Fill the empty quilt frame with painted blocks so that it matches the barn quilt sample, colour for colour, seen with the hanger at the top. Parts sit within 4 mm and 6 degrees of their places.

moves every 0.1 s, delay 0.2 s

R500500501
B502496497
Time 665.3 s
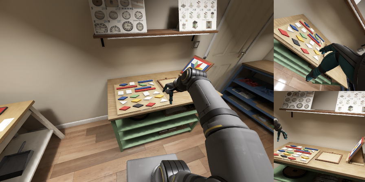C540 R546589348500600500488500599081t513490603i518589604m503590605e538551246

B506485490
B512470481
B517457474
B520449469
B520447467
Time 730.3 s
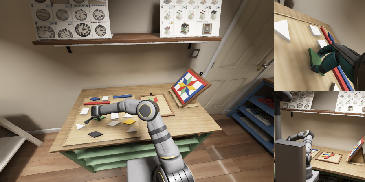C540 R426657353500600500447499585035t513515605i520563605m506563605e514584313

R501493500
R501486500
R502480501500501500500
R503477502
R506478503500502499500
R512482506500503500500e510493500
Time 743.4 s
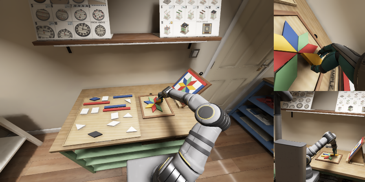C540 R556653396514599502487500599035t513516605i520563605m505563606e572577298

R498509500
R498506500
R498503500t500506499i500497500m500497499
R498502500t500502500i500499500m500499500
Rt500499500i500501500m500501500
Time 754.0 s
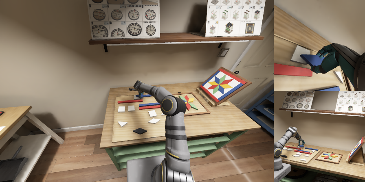C540 R520647406500600500538500593035t513514605i520562605m505562605e547578313

R609500484499507500500e542488473
R609500485500507500500t500508498i499496499e540494475
R609500485500507500500t500507499i499497499m500496499e539499477
R609500485500507500500t500506499i500498499e538505479
R609500485500508500500e538511482
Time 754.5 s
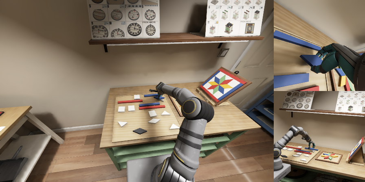C540 R558647401500600500546500589035t512514604i520562605m505562606e561573305

R609500484500508499500t501509499i500496500m500495499e538517484
R609499484500508499500t501511499
R606500484500507499500m500494498
R601502485500506500500t501510498
R589506487500506500500t500508499m500495499
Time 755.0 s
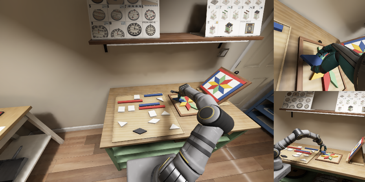C540 R605647395500600500555500583035t512515605i520562606m505562606e578580297

R574509489500505500500t500506499i499497499m500496499
R554509492500504499500m500497499
R536507494t500505499i500498499
R519504497t500507499i500497500m500496499
Rt501510499i500496500m500495499
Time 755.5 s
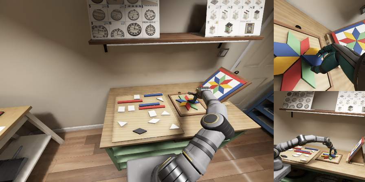C540 R633650391500600500560501580035t512514604i520562605m506562605e586592298

Rt501511499
Ri499495499
Rt501509499i499496499
Rt500508499
Rt500507499i500497499m499496499
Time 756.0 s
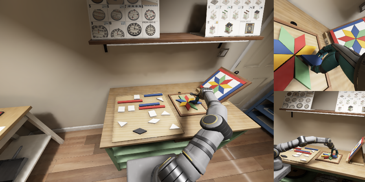C540 R635650390500600500561500579035t513514605i520562605m506562606e586594299

Rt500506499
Ri500497500
Rt500508499
Rt501510499i499496500m500495499
hold
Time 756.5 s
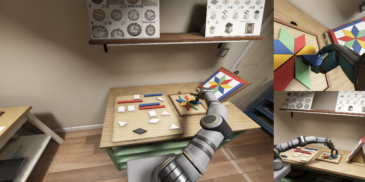C540 R635650390500600500561500579035t513514605i520562605m505562606e586594299

hold
Rt500508499i500496499
Rt500506499m500496499
R499500500i500497499
Rt500505500
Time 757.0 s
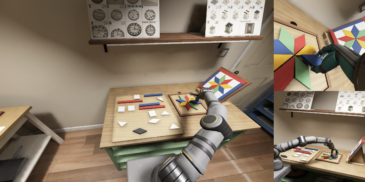C540 R635650390500600500561500579035t513514605i520562605m505562606e586594299

R499500500t500507499
Rt500510499i500496500m500495499
hold
hold
R499503502500499500500t500508499
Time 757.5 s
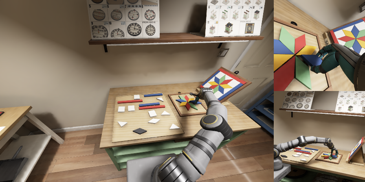C540 R635651390500600500561500579035t513514605i520562605m505562606e586593298

R498506504500498500500t500506499i500497499m500496499
R498508505t500505499i500498499m500497499
R498507503t500504500
R498505502t500505500
R497503501t501510499i499496500m500495499
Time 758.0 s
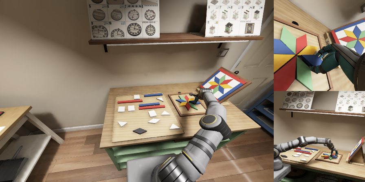C540 R634652391500600500559500580036t512513605i520562605m505562606e586595299

R496502501t501512498
R496501501t500508499i499497500m500496499
R497500501t500502500i500499500m500499500
Rt500498500i501500499m500500499
Rt500498500i501501500m500501500
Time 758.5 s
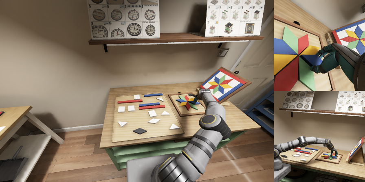C540 R633653392500600500559500580035t512514605i520562606m506562606e586595299

R499500500t500497500i500502500m500502500
Rt500497500i500503500m500503500
Rt500495500i500505500m500506500
Ri500504500
Rt501497500
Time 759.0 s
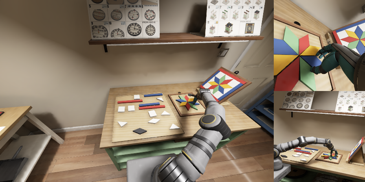C540 R633653392500600500559500580041t512511605i521565605m506565606e586595299

hold
hold
Rt500500499
Rt500501499
Rt500502500
R500498500
R500497500
R500496500t500501500
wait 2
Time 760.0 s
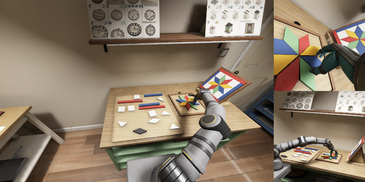C540 R633653392500600500559500580047t513509605i521568605m506569606e586594299

hold
hold
R499493500
R499488500
R498484501
R498484501i499500500m500499500
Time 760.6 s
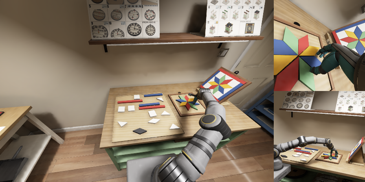C540 R633652392500600500559500580046t513510604i521568605m506569606e586594299

R494489502t500505500i499498500m500497499e499496497
R489494502t500501500i500499500m500498500
R476497505
R461498508500499500500
R443499512
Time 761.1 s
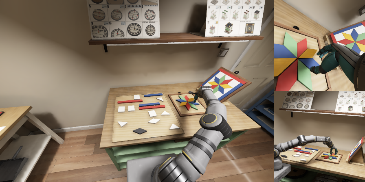C540 R628649392500600500560500580042t513512604i520567605m506567605e581593298

R430499514500499500500
R422500516500499500500e475475507
R418500517
R417500517500499500500
R416499517
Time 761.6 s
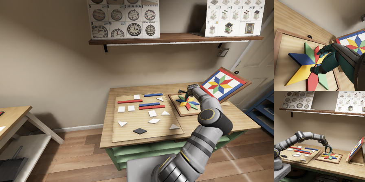C540 R604649397501600500559500581043t513511604i520567605m506567606e573583300

R416499517500499501500
R418500516500499501500e470495516
R426502515e474500516
R436505513500498500500
R453505510
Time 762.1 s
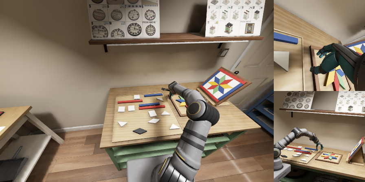C540 R572649404500600500558500581043t513511604i520567605m506567606e561579306

R468505506
R483503503
hold
R497500501
hold
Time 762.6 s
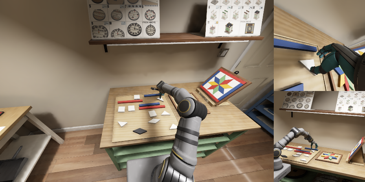C540 R557651407500600500557500582043t513511604i520567605m506567606e556580310

hold
R500500500
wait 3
R501506497
R502513495
R502518495500501500500
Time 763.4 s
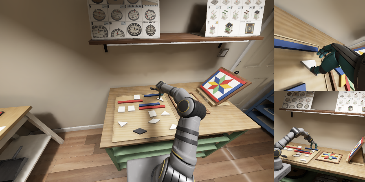C540 R556651407500600500557500582043t513511604i520567605m506567606e556580310

R501518497t500503500i500497500m500497500
R501514499t500505500i500495500m500494500
R500510500i500495500
Rt500504500i500495500m500495500
Rt500504500
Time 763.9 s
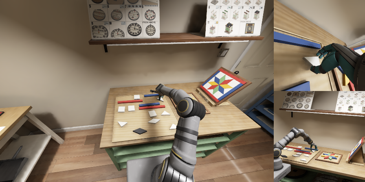C540 R556657406500600500558500582035t513515604i520563605m506562606e556581311

Rt500501500i500499500m500498499
Rt500505499i499498499m500497498
Rt500509498i499496499m500496498
hold
Rt500509498i500495499m500495499
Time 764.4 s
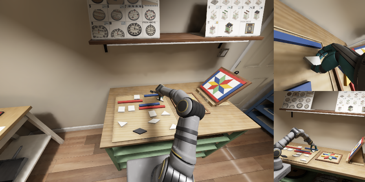C540 R556658406500600500558500582030t513517604i520560605m506560605e556582311

hold
R500498500
R500493500t501508499
R500486500
R501480500
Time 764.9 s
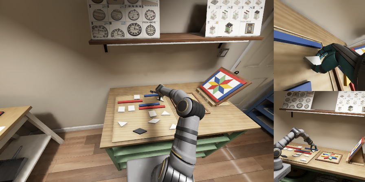C540 R556658406500600500558500582029t513518604i521560605m506559605e556581311

R503478499500501501500
R507480499499503500500
R512484498499507500500
R525490495500514500500
R537495492500522500500e505502499
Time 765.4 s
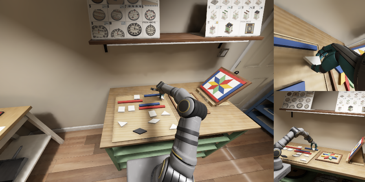C540 R557651406500600500559500581029t513517604i521560605m506559605e555579309

R549498487500529500500
R555500484500533500500
R556501481500535500500
R555502479500536500500
R550505478500535499500
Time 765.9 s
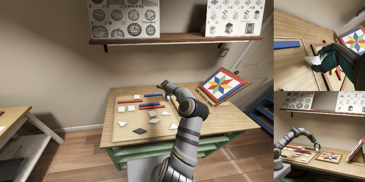C540 R573649401499600500582501557029t513517604i521560605m506559605e557580309

R544508479500532499500
R534508482499525499500
R523506487499518500500
R513504492
R506502497500505500500
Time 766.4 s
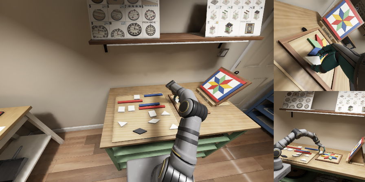C540 R592652393500600500599500516029t513517604i521560605m506559605e559584311

hold
hold
R500500500
hold
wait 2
R498503500
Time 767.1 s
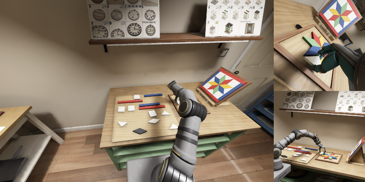C540 R593652392500600500599500512029t513517604i521560605m506559605e559584311

R497507500501500501500
R497511500
R498512500
R499511500
R499508500
R500505500
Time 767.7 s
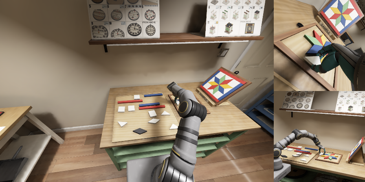C540 R592656392499600501599501512029t513517604i521560605m506559605e559585312

Rt501507499i499497500m500497500
R500501500t500502500i500499500m500499500
R499500500500501499500t500499500i500501500m500501500
R498498499500500495500t500499500i500501500
R497497499501500489500t500498500i500502500m500502500e493497501
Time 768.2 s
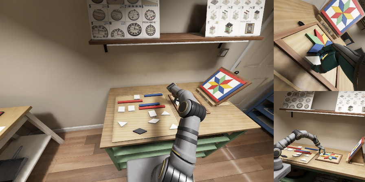C540 R592657392499600501599501512030t513517604i521560605m506559605e559586312

R497496499502500485500t500498500i500503500m500503500
R498497500502500485500t500498500
R503497501502500489500m500503500
R508498502
R513499501i499501500
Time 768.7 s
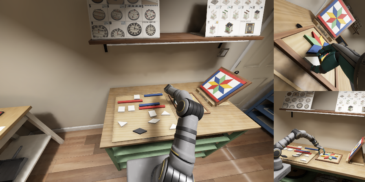C540 R595654392513599502598487512036t513514604i521564605m506563605e560582312

R515500502500500499500
R514500501
R511500501
R506499500
R502498500
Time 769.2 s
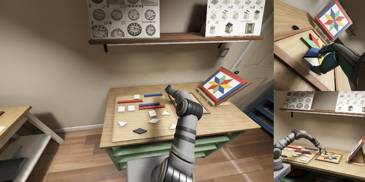C540 R600654393517598503598483512038t513514604i520564605m506564605e560583313

hold
hold
hold
R500493500
R500486500
R499480500
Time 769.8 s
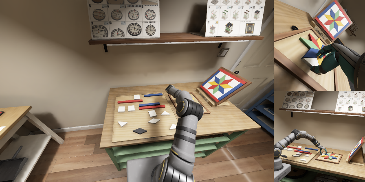C540 R600654393517598503598483512038t513514604i520564605m506564605e560583313

R498479500t500498500i500503500m500503500
R495484501500498500500t500492500i500509500m500509500
R490491501500496500500t500487500i500513500m500513500
R478496502500492501500
R463499503500487502500
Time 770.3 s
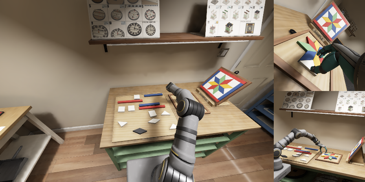C540 R600648393517598503598483513044t513511605i520568605m506568605e560581311

R445500503499481503500e490480489
R430500502499475503500e488478486
R418499500498472503500e485477485
R409499499498469503500e482479486
R403499497497468503500e481481487
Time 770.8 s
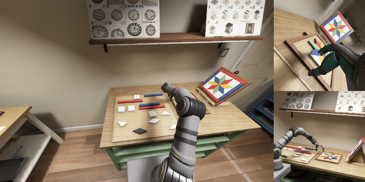C540 R585647394514599506594485531065t513500604i520578605m506578605e557575308

R399500494497467504500e480484489
R397500491497467504500e481487491
R396500488497467503500e481490493
R395500484497467503500e481493496
R395500481496468502500e480496499
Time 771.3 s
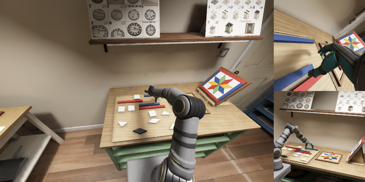C540 R543647392507600507570490571065t513500604i520578605m506578605e548567303

R394499478496468502500e480499502
R395499476496468502500e479502505
R398500473496468502500e479505507
R403500472496470502500e479507509
R414502473497473501500e480509510
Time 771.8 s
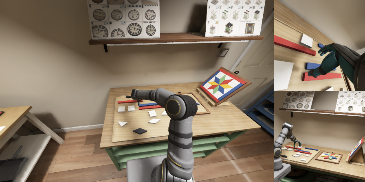C540 R505647385502600505537495593065t513500604i520578605m506578605e541566303

R428504476497477501500
R448505482498483501500
R466505488499489501500
R482503493
hold
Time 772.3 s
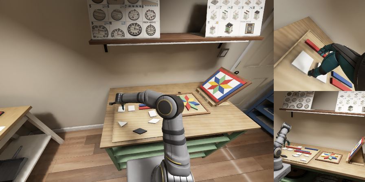C540 R473648375501600500503500600065t513500604i520578605m506578605e533570307

R498500499500499500500
hold
hold
hold
hold
hold
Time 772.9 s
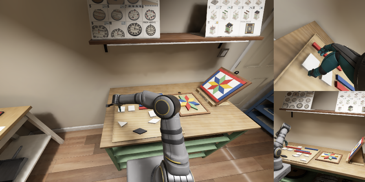C540 R465651374500600500498500600065t513500604i520578605m506578605e528572308

hold
R502500501
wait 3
R501499500
hold
hold
R501506499
R501513499
R501518499499499500500
R500518499t500503500i500497500m500497500
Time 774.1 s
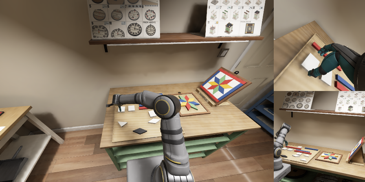C540 R465651374500600500498500600065t513500604i520578605m506578605e528572308

R500514500t500505500i500494500m500495500
R501509500t500505500
R501505500t500505500i500495500m500495500
Rt500502500i500499500m500499500
Rt500506500i500497500m500497500
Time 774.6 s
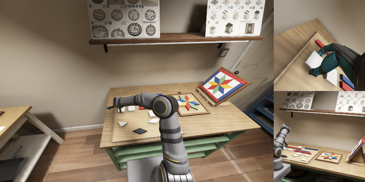C540 R465657374500600499497501600057t513504604i520573605m506574605e527574309

Rt500510500i500495500m500496499
hold
Rt500510500i500494500m500495499
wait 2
R501493501i499494500
R501486501
R502479501
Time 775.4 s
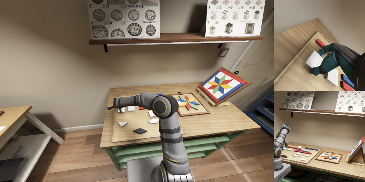C540 R465658374500600499498501600051t513507605i520571605m506571605e527574310

R503477501
R506480502
R511484504
R525490508e517494495
R541495513500499500500e525493493
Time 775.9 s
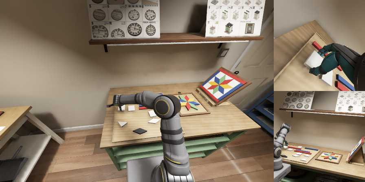C540 R466651374500600500498500600051t512507605i520571605m506571605e528572307

R561498518e533491489
R577499521500498501500t502510500e539490485
R591499521e543489481
R600500519500498500500e546492479
R605500515500498500500e548495478
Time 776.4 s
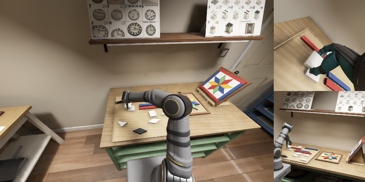C540 R486647379500600500496500600051t513507605i520571605m506571605e542567304

R608500512500498500500e550500477
R609500507500498500500e553506476
R610500503500498500500e557512474
R611500498500498500500e560519471
R611499494500498499500e560525468
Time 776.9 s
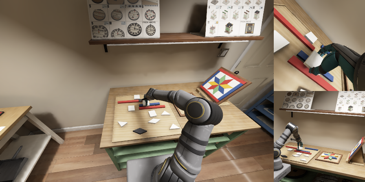C540 R530647385500600499492500600051t514507605i520571605m506571605e565566294

R611499489500498499500t500510499e558531465
R608499484500498500500e554535463
R605500479500498500500e547537463
R598502477500498500500
R585506476500498500500
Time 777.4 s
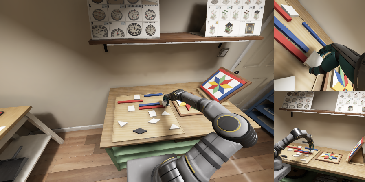C540 R568647383500600499490501599051t514507605i520571605m506571605e583575284

R570508478500498500500
R551509483
R533507489500499499500
R518505494
hold
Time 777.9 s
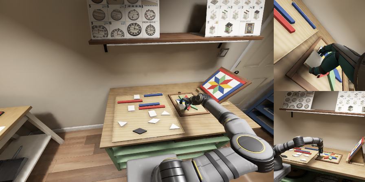C540 R601649374499600500487500599051t513507605i520571605m506571605e595588273

hold
hold
hold
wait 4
R499499501
hold
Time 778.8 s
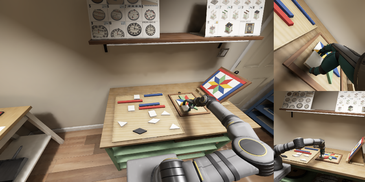C540 R605650373500600500487500599051t513507605i520571605m506571605e596589272

hold
R497503500500500501500
R496507499500499502500t499510499m499496500
R496511499
R497512499
R500511500500500501500
R502509501
R504505501t501509500i500495500m500496500
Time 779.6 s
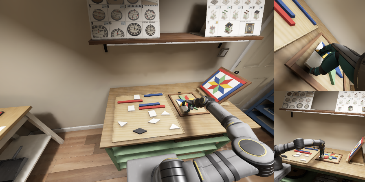C540 R604653373498600500486500599051t512507604i520571605m505571605e597591272

R504503501t501506500i500496500m500497500
R502501500t500502500i500499500m500499500
R501500499t500499500i500501500m500501500
R501499498504500500500m500502500
R501497498507500501500t500499500i500502500m500502500
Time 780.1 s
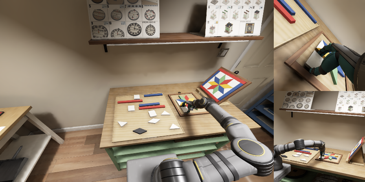C540 R605655373498600500486500599052t512506604i520571605m505571606e597592272

R500497498510500501500t500498500i500503500m500503500e506509482
R500497500510500501500t500497500i500503500
R499498503
R499499507t500499500
R498499510502500500500
